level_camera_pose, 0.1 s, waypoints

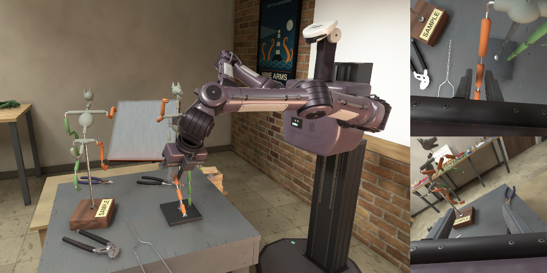R -130 262 1089, -92 26 -28, -17 39 91, 80. L -87 351 776, -33 86 38, 87 13 48, 21. Base. Camera 1281, 0 28 96, 100 0 0
R467566522408526472483539591080 L478588444467586538587513548021 B500500500

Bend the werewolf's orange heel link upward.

R467566522408525472483539590080 L478589444459584536584519551021
